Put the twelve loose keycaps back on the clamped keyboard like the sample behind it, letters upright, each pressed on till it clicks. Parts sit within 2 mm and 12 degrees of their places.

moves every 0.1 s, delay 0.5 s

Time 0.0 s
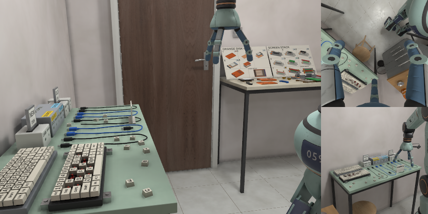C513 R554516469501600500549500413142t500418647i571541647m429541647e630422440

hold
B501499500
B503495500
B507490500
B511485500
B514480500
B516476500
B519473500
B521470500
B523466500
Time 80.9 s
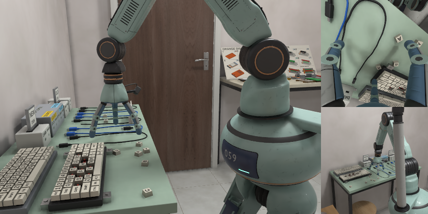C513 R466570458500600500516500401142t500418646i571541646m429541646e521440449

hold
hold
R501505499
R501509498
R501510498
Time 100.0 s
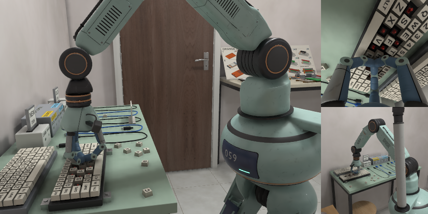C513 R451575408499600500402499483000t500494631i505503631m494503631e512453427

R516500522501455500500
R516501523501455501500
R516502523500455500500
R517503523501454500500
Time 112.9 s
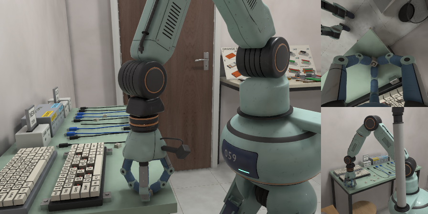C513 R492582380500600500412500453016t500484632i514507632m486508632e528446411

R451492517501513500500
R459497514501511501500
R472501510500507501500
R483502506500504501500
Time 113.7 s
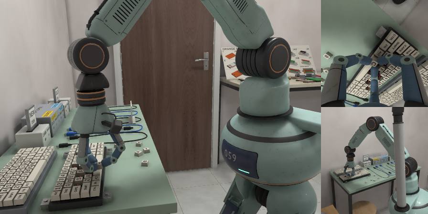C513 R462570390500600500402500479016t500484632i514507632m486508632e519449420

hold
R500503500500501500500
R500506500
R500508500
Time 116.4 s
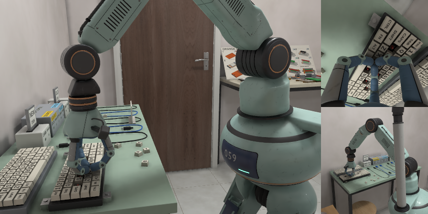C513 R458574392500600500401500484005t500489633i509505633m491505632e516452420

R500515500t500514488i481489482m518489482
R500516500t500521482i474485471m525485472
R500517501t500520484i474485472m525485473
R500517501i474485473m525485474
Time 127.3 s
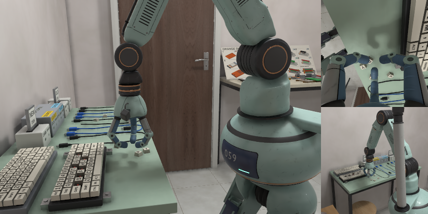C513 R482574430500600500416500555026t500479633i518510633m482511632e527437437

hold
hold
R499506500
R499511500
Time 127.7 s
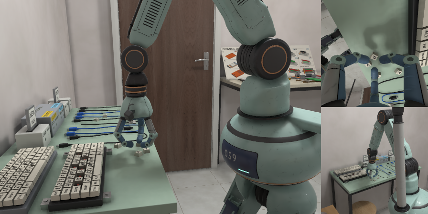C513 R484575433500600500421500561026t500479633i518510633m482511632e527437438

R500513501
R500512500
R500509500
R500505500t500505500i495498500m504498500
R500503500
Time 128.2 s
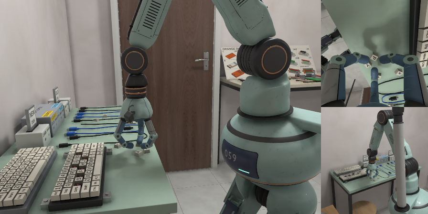C513 R484577433500600500421500561026t500479633i518510633m482511632e527437438

R500503500t500505500i495498500m504498500
Rt500504500i495497500m504497500
Rt500501500i498498500m502499500
Rt500500499i498498498m502499498
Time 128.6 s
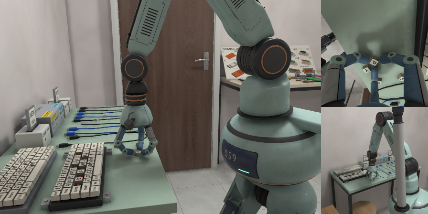C513 R484581433500600500421500561026t500479633i518510633m482511632e523440437

Rt500501498i497498497m503499497
hold
Ri497499498
R500499500m502499499
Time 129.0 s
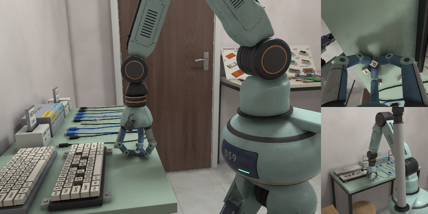C513 R484582433500600500421500561016t500485633i513508633m485508633e522441437

R498492500
R494485498500497500500
R482481493500489500500
R468481488500480500500
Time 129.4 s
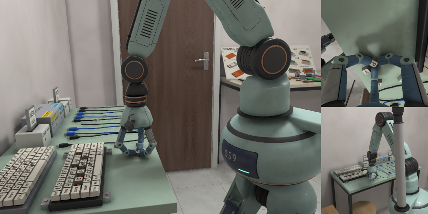C513 R484582433500600500421500561016t500484632i513507632m486508632e522441437

R457483485500474500500
R452486484500471500500
R451491483500470500500
R452496483500471500500
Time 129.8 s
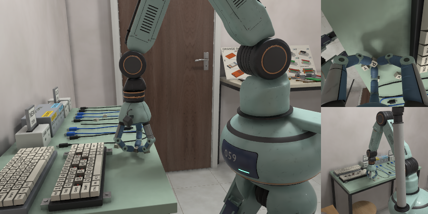C513 R482577432500600500418500558016t500484632i513508632m485508632e524439437

R458500485500474501500
R467501488500479501500
R477502492500485501500
R485503495500491501500
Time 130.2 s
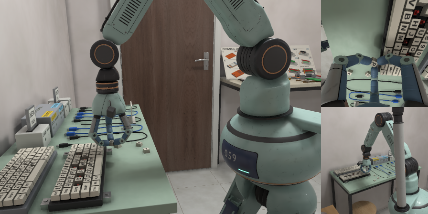C513 R463570426501600500402501522016t500484632i513508632m485508632e521442436

R493502497
hold
hold
hold
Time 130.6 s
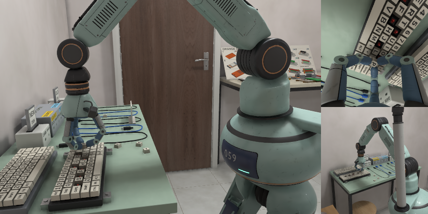C513 R447570421501600500401501486016t500484632i513508632m485508632e512451433

hold
R500503501500499500500
R501507501
R501508500499499500500
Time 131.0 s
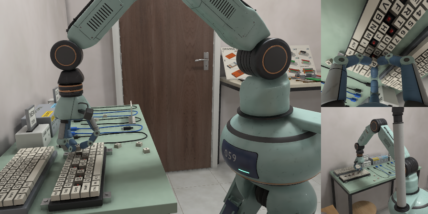C513 R444571420500600501402500481016t500484632i513508632m485508632e510453433

R500507499
R500505500
R500504500t500501500i498499499
Rt500501500i499500500m501500500
Rt500499500i501501500m499501500
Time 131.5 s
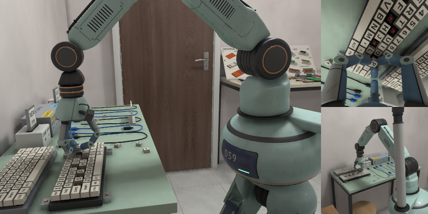C513 R444572420500600500402500480016t500484632i513508632m485508632e509454433

Rt500498500i502501500m498501500
hold
hold
Rt500499500
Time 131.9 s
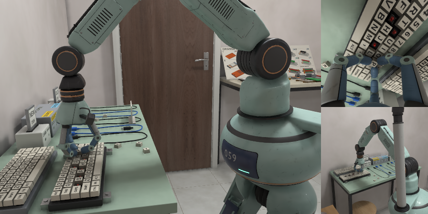C513 R444575420500600500402500479016t500484632i513508632m485508632e508455433

hold
hold
hold
R501498501t500505501i496498501m504498501
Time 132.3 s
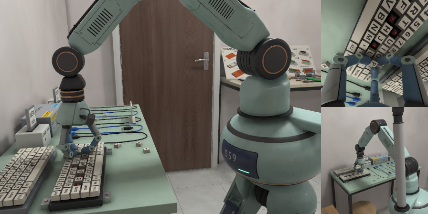C513 R444575420500600500402500479019t500483632i514508632m484509632e508455433

R501496501
Ri496497500m504498500
Rt500505500i495497499m505497500
Ri495497500m505497500
Rt500505500i495497500
Rt500505500i495497500m505497500
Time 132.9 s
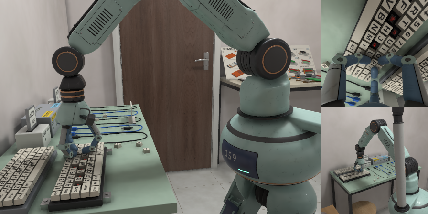C513 R444575420500600500402500479019t500483632i514508633m484509632e508455433

R500502500t500505500m505497500
R500505500t500501499i498499499m501499499
R500507500t500504497i495497496m504498496
R501511500t500511492i485491488m514492488
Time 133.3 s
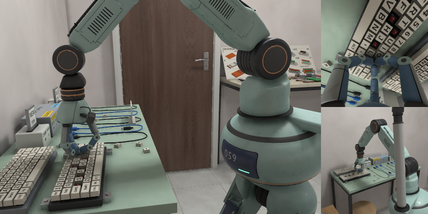C513 R444574420500600500402500479006t500489633i509505633m490506633e509454433

R501514500t500518486i477486477m523487478
R501516500501500499500t500521482i473484470m527485471
R501518501m525486473
R501518501i474484472
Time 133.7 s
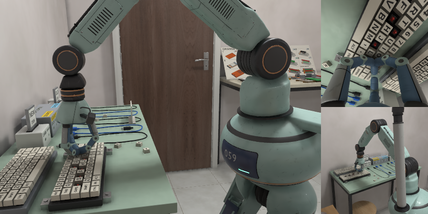C513 R444574420500600500402500479000t500492634i506504634m493504634e509454433

hold
hold
R501511501t500517486i477486476m523487477
R502502503500499499500t500505494i490494489m510494490
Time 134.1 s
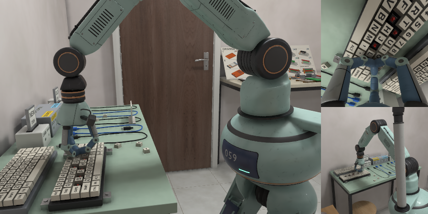C513 R444575420499600500402499479000t500494631i505503631m494503631e508455432

R508493511500492499500t500490501i507503499m494504499
R515485522500483500500t500484503i513507502m488508502
R522486532500475500500m488508503
R527494539501470500500t500492502
R527502540501469500500t500498500
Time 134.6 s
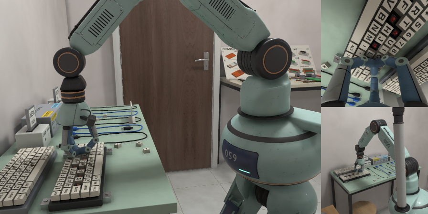C513 R444575420499600500402499479000t500494631i505503631m494503631e508455432

R527506539501469500500
R524508534501473500500i501501500
R519509527501478499500
R513507518500485499500
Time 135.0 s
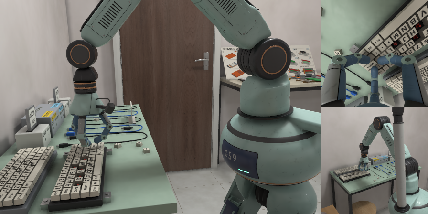C513 R452571430500600499412500452022t500480633i516509632m484510632e513449437

R508505511500490500500
R504502505
R501501502
hold
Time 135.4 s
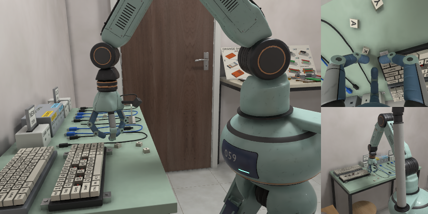C513 R463573446500600500440500420026t500479633i518510633m482511632e518443443

hold
hold
R500506499
R501511499500501500500
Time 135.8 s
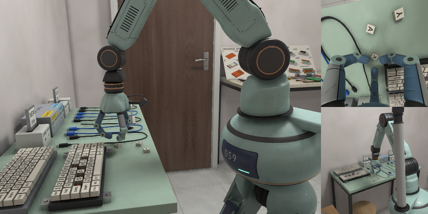C513 R466575450500600500450499413027t500479633i518511633m482511632e518443446

R500513499
R500512499
R500509500
R500506500t500506500i495497500m504497500
R500504500
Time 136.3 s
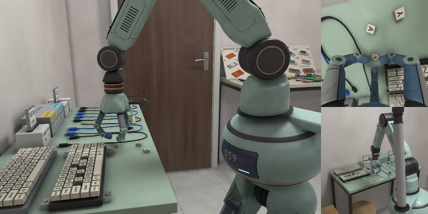C513 R466576450500600500450500413027t500479633i518511633m482511632e518443446

Rm504497500
R500501500t500504500i495497500m504498500
Rt500500499i499499499m501500499
Rt500501498i496498497m503499498
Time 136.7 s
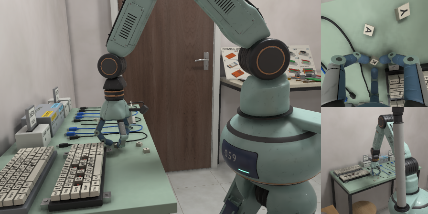C513 R466581449500600500449500414027t500479633i518511633m482511632e515446446

hold
Ri497499498
hold
R500499500
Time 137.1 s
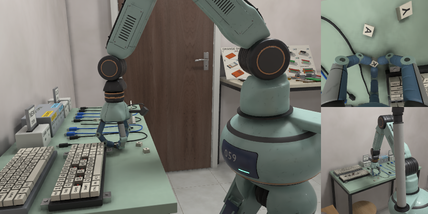C513 R466582449500600500449500414016t500485633i514508633m485508633e514446446

R500493499500499500500
R498485495500497500500
R494477484500492500500
R490473473500485500500
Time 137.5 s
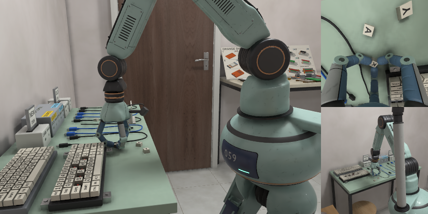C513 R466582449500600500449500414016t500484632i513508633m485508632e514446446

R485479461500478500500
R482490454500474499500
R481497451500472499500
R481500452500473500500
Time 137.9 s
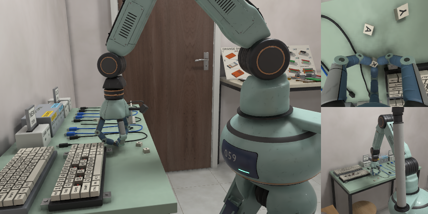C513 R466579449500600500451500413016t500484632i514508633m485508632e516445445

R484501459500476501500
R488501467499481501500
R492502477499487500500
R495503487500492500500
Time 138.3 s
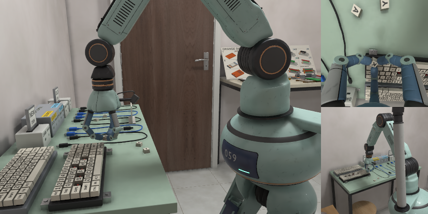C513 R460570434500600500479500402016t500484632i514508633m485508632e518444439

R497501493
R499500498499499500500
Rt500501500m503498498
Ri497498498
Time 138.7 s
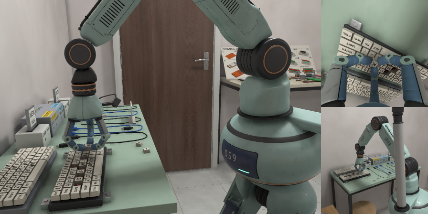C513 R452570416500600500514500401016t500484632i514508633m485508632e514449431

hold
hold
R500503501
R499507501500500501500i497499498
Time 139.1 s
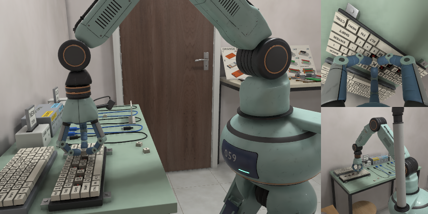C513 R451571412501600500522500402016t500484632i514508633m485508632e513451429

R499508500
R500507500
R500505500
R500504500t500501500
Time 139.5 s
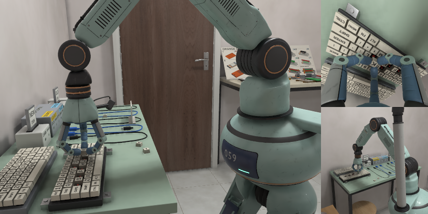C513 R451571412501600500521500402016t500484632i514507633m485508632e513451429

Rt500501500i499500500m501500500
Rt500499500i501501500m499501500
Rt500497500i502501500m498501500
hold
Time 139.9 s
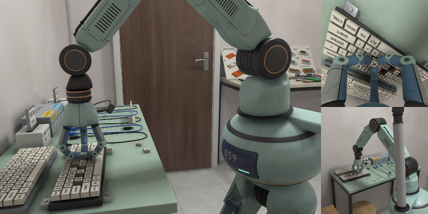C513 R451574412500600500521500402016t500484632i514507632m485507632e512452429

hold
hold
Ri502501501
hold
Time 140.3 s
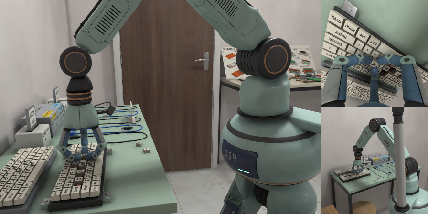C513 R451575412500600500521500402017t500484632i514508633m485508633e512452429

hold
R499498501t500505500i496498500m504499500
R499496501
Rm504498500
Rt500504500i496498500m504498500
Ri496498500m504498500
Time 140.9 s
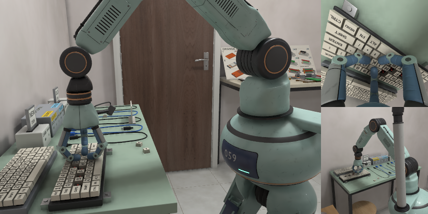C513 R451575412500600500521500402020t500482632i515508632m483509632e512452429

Rt500504500i496498500m504498500
Rt500504500i496498500m504498500
R500501500t500504500i496498500m504498500
R500503500t500504500i496498500m504498500
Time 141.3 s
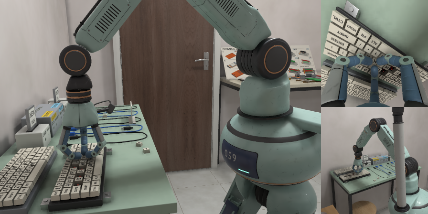C513 R450574413500600500521500402012t500487632i512507632m487507632e512452429

R500505500500501500500t500504500m504497500
R500504500500505500500t500502499i497498498m503498498
R500505500500509499500t500506496i491495494m508495494
R500510500500507499500t500514489i481489483m518490483
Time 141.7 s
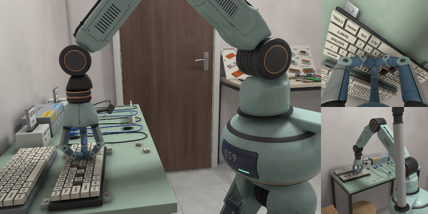C513 R450574413500600500521500402002t500491632i507504633m492505633e512452429

R500514500t500520482i474485471m525486471
R500516501i473485470m526485471
R500517501i475485473m525485473
R500518501m525485474
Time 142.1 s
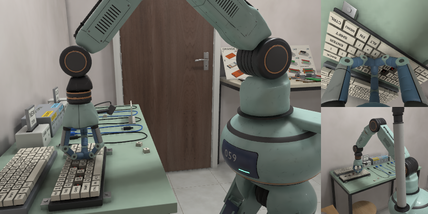C513 R450574413500600500517500401000t500493633i506504633m493504633e512452429

R500518501501500499500
hold
hold
R501509501t500516487i477486477m522487477
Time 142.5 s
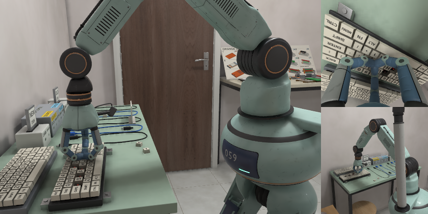C513 R450575412499600499512499401000t500495630i505504631m494504631e511453429

R502501502501502499500t500504495i490494490m510494490
R511491508501511499500t500489501i507503500m494503500
R523483516500521500500t500484503i513507502m487507502
R533484522500530500500t500486503
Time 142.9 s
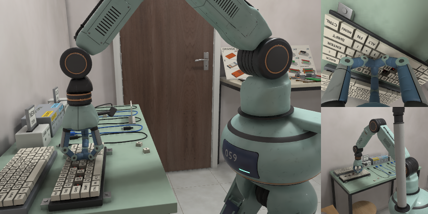C513 R450575412499600499512500401000t500495630i505504630m494504631e511453429

R538493526500536500500
R539500528500538499500
R539503527500538499500m499501500
R539505527500537499500
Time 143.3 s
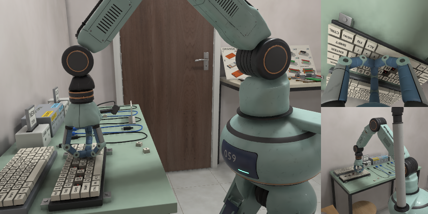C513 R453573415500600500501500400003t500490630i507504630m492504630e513451430

R538507526500536499500
R533509523500532499500
R527509519500526500500
R518507513500518500500
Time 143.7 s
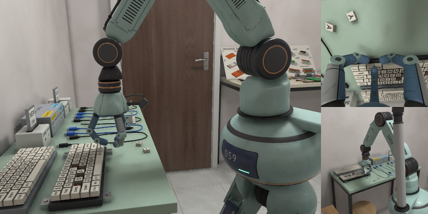C513 R470570425500600500451500413026t500478633i518510633m482510633e523441435

R511505508501511499500
R506503504501505499500
hold
hold
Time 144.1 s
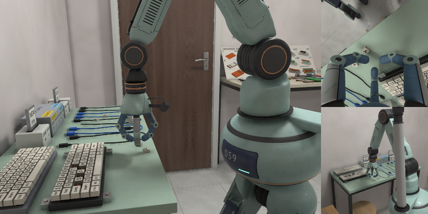C513 R486573436500600500415500448027t500478633i518510633m482511633e529436439

hold
hold
R499505499
R499511499
